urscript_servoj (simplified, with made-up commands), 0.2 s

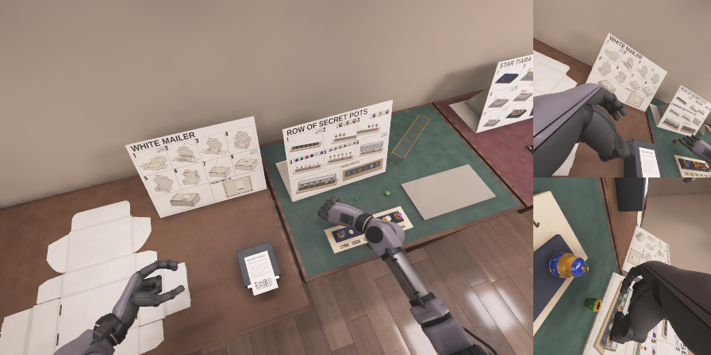R joints -11 25 97 67 -33 -115, 487 -347 71, 78 -21 -59, 27 96 1, 19, tips 16 23 109, 23 70 110, 5 43 74, -11 40 66, -27 38 59. L joints -26 23 135 51 -52 52, 369 170 237, 8 -90 -43, -95 -20 23, 48, tips 15 -16 124, 23 -78 126, 5 -78 125, -11 -40 66, -27 -37 59. Torso joints 581. Base. Head -17 60. Camera 223 -20 877, 47 -15 -87, -30 -96 0
right: servoj([-0.1921, 0.4304, 1.6961, 1.1702, -0.5719, -2.0154])
right: rq_move(205)
right: set_thumb([0.016, 0.023, 0.109])
right: set_index([0.023, 0.070, 0.110])
right: set_middle([0.005, 0.043, 0.074])
right: set_ring([-0.011, 0.040, 0.066])
right: set_little([-0.027, 0.038, 0.059])
left: servoj([-0.4487, 0.3988, 2.3504, 0.8950, -0.9021, 0.9050])
left: rq_move(128)
left: set_thumb([0.015, -0.016, 0.124])
left: set_index([0.023, -0.078, 0.126])
left: set_middle([0.005, -0.078, 0.125])
left: set_ring([-0.011, -0.040, 0.066])
left: set_little([-0.027, -0.037, 0.059])
set_torso([0.581])
set_base([0.000, 0.000, 0.0000])
set_head([-0.3004, 1.0505])

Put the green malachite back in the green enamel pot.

right: servoj([-0.1583, 0.4767, 1.6431, 1.2414, -0.5930, -1.9361])
right: rq_move(220)
right: set_thumb([0.016, 0.027, 0.108])
right: set_index([0.023, 0.065, 0.110])
right: set_middle([0.005, 0.044, 0.073])
right: set_little([-0.028, 0.038, 0.058])
left: servoj([-0.4471, 0.3956, 2.3500, 0.8942, -0.9045, 0.9038])
left: set_thumb([0.015, -0.015, 0.124])
left: set_index([0.023, -0.079, 0.125])
left: set_middle([0.005, -0.079, 0.125])
